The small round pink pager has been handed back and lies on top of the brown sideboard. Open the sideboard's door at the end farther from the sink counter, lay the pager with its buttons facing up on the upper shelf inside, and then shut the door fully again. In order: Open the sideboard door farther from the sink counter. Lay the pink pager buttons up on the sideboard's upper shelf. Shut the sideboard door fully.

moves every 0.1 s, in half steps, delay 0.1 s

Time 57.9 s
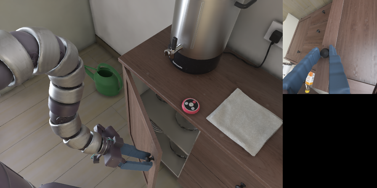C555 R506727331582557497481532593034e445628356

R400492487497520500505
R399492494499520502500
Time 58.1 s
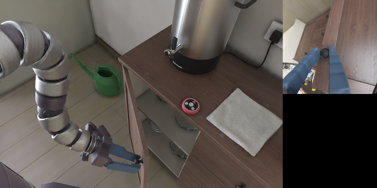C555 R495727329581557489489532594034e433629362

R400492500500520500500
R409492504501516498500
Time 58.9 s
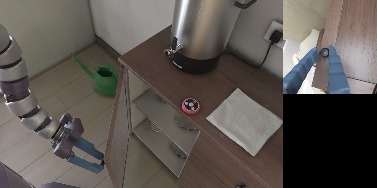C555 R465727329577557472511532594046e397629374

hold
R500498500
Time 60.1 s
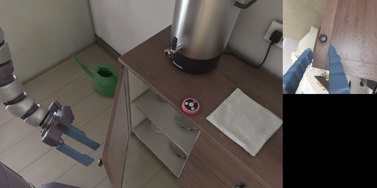C555 R458710336579556474509531595059e390612377

R527402530501494498503
R548414533503488500500
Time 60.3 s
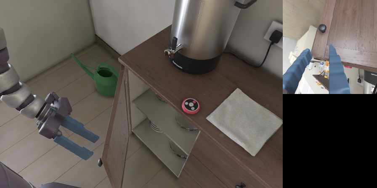C555 R460699340578558477506531595064e394598377

R569428537506484499504
R587450541508482499500
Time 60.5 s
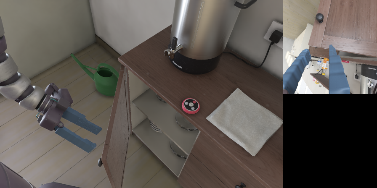C555 R464690343579559481501529596067e398588375

R597466541508480499504
R601476541510478500500
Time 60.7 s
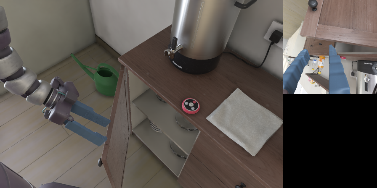C555 R473684348579560488495526596071e405581373

R601482539512476501504
R599482537513476502500
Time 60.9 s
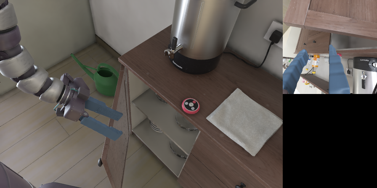C555 R484681353580560497487523596075e413578371

R597478538513476502503
R595476539513474502500
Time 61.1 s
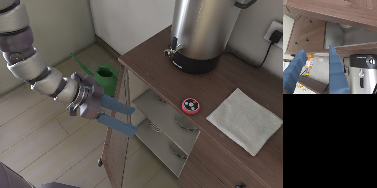C555 R496680357579561507478518596079e423576367

R595472539513474502503
R594470538513474502500
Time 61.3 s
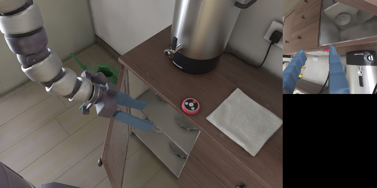C555 R506677362577561517469514594082e433573362

R593470540515474504500
R590474540515476504500
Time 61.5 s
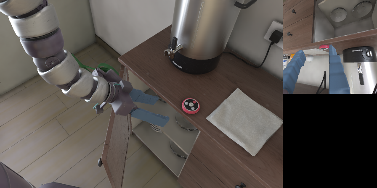C555 R517674366574561526460509591085e443570356

R583482535512480501500
R573500530507486500500
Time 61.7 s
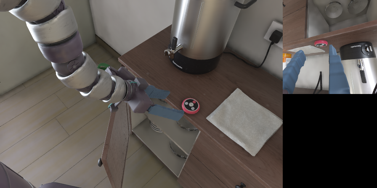C555 R530671372570561537451503587085e459567346

R559516522504492501503
R547520518
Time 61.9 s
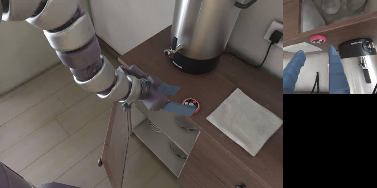C555 R536672374569560541448502585085e463568344

R533518510
R518506506
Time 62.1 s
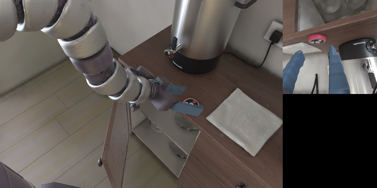C555 R541674376568560542447501585088e468571343

hold
R497500498
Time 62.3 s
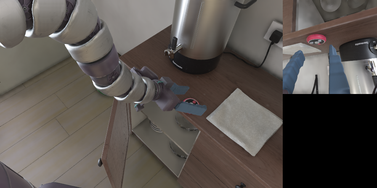C555 R544675378568560542447501585088e470573342

hold
R497498498
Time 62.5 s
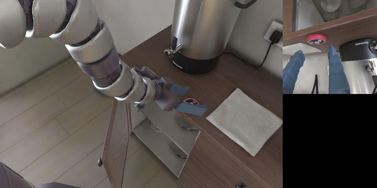C555 R544675377568560542447501584088e470573342

hold
R497496498
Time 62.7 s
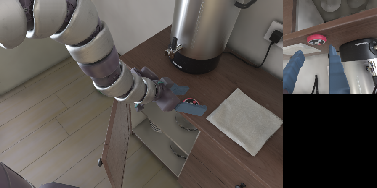C555 R544676377568560542447501584088e470573342

hold
R497496498
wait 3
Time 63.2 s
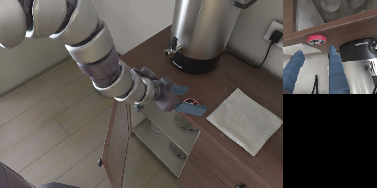C555 R544676377568560542446501584088e470573342

R504506498500500500497
R508516499500500503500
R508520499500498503496
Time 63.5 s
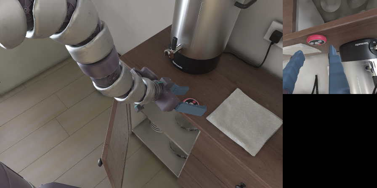C555 R544676377568560542447501585087e470574342

R506516499500498500497
R504512498
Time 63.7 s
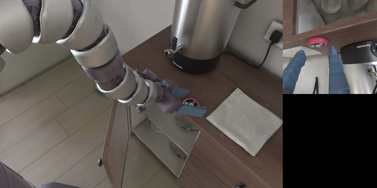C555 R545679377567561542446500584083e473576341

R501510498
R501510498
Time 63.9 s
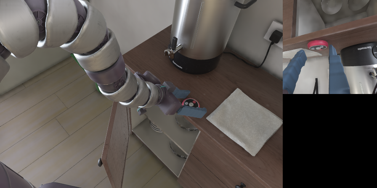C555 R546681377567561543446501584082e473578340

R498510499
R497506498500500500497
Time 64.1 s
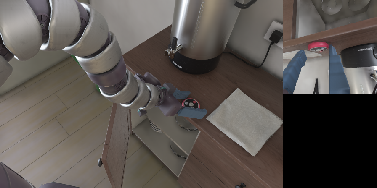C555 R546683377567561543446501584082e474579340

R497500498500500500497
hold
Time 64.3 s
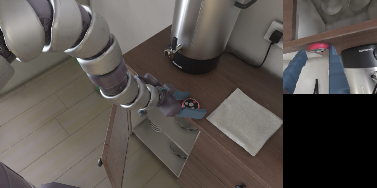C555 R546684377567560543446501584079e474580340

R497500498499500502478
hold
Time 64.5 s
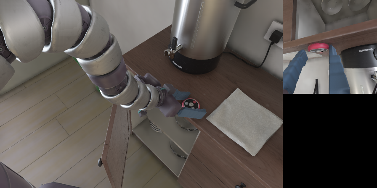C555 R546684377567560543446501584079e474580340

hold
hold
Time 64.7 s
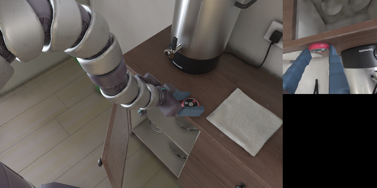C555 R546684377567561542446501584065e474580340

hold
R497500498500500500492
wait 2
R497484498
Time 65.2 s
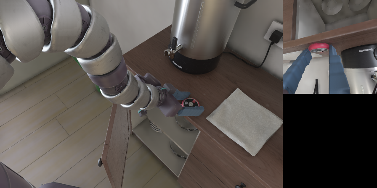C555 R546684377567561543446501584064e474580340

R495466494
R481456478500492500500
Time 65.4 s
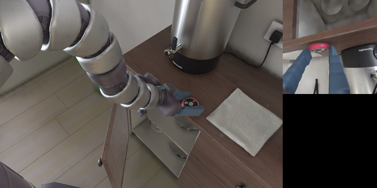C555 R546682377567561543446500584064e474579340

R465458461500484497500
R447474440500478500500
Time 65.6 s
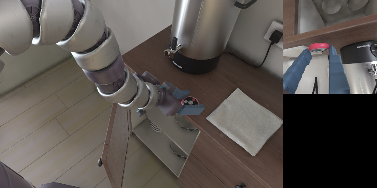C555 R544677374565561545443501582064e473575339

R441490433500474500500
R439518434500470503500
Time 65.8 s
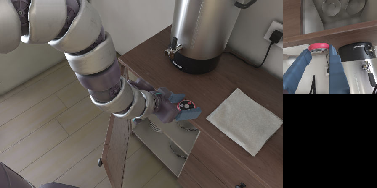C555 R538675367561561550436501577064e473571333

R444544445500468503500
R459572464502470501500
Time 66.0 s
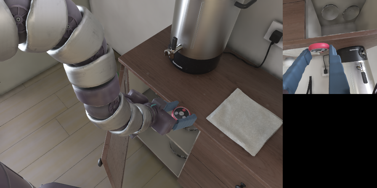C555 R532678361555561556428501569064e474572326

R476586485502476501500
R485588496500482503500
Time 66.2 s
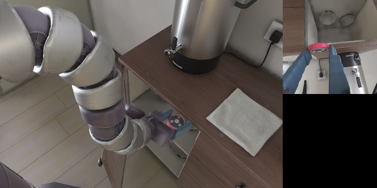C555 R529687358549561562421501561064e478580320

R492576501500486500500
R493558500499490502500
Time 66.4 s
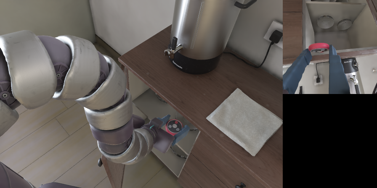C555 R527697358544562565417500556064e482589314

R496536502500492500500
R496516499
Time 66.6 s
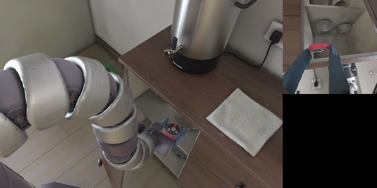C555 R527704358542562567415500552064e486597308

hold
hold
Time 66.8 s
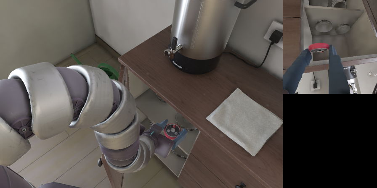C555 R527704358541562567415500552064e486598307

hold
hold
R502498501
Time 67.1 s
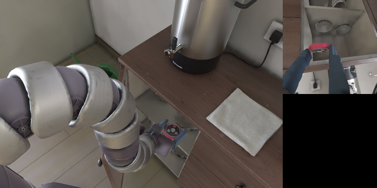C555 R527704358541562567415501552064e486597308

hold
hold
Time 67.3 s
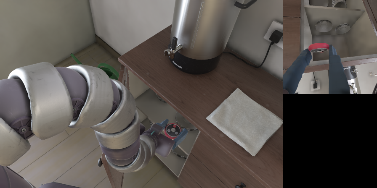C555 R527704359541562567415501552064e486598307

hold
R498498499
R498506499e507508498
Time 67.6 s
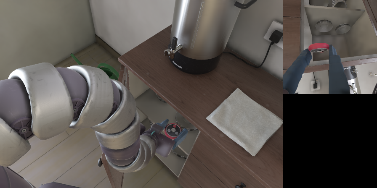C555 R527704358541562567415501552064e486598307

R497516498e506518499
R498526499e500530500
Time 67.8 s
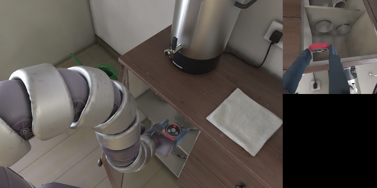C555 R528705358541562567415501552064e487598307

R498534499e501538498
R498542499e502546497
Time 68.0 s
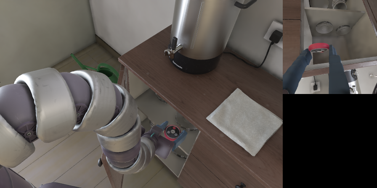C555 R527709358541562567415501552064e487602307

R498552499e502554494
R498546499e502548494
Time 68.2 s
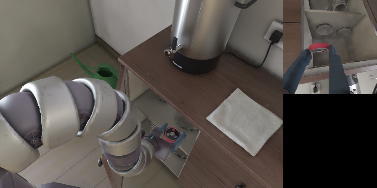C555 R527715358541562567415501552064e487610307

R497536498e501540498
R497534498e499536502
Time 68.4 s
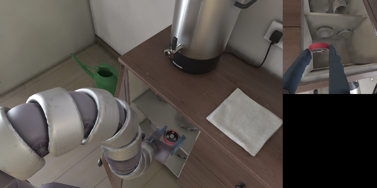C555 R528720358542561567415501552064e488615306

R498538499e500540500
R498536499e500538500
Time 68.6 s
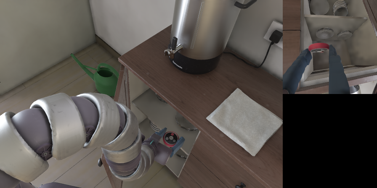C555 R527724358541562567415501552064e487617306

R498536499e500540500
R498538499e500542500
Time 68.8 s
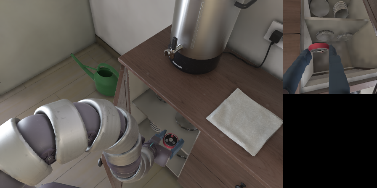C555 R527729358541562567415501552064e487624307

R498540499e501542498
R498536499e500540500
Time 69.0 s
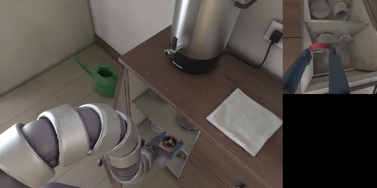C555 R527733358541562567415501552064e487626306

R498538499e500542500
R498542499e501546498
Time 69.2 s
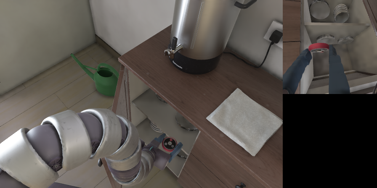C555 R527737358541562567415501552064e487630306

R498540499e500544500
R498540499e500544500
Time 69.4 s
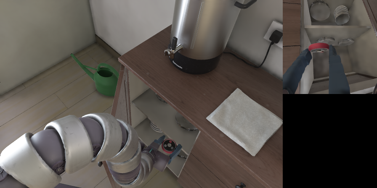C555 R527742358541562567415501552064e488636306

R498540499e500544500
R498538499e500542500
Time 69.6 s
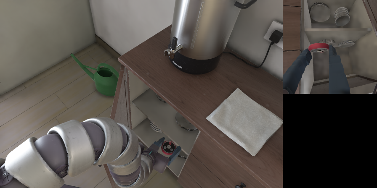C555 R527747358541562567415501552064e487640306

R498536499e500540500
R500532500e499536502
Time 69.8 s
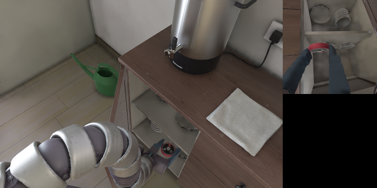C555 R527752358541562567415501552064e487645307

R500524500e498528503
R498512499e498516503
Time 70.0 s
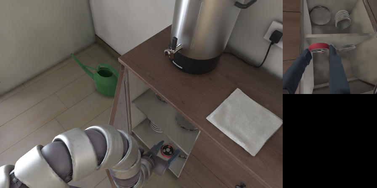C555 R527756358541562567415501552064e487649307

hold
hold
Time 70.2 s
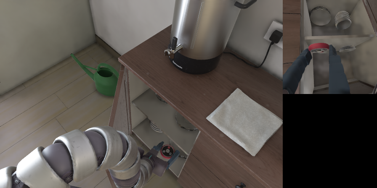C555 R527758358541562567415501552064e487651307

hold
hold
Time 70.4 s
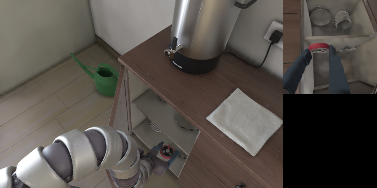C555 R527758358541562567415501552064e487651307

R496498519500494500500
R490500543500488500500
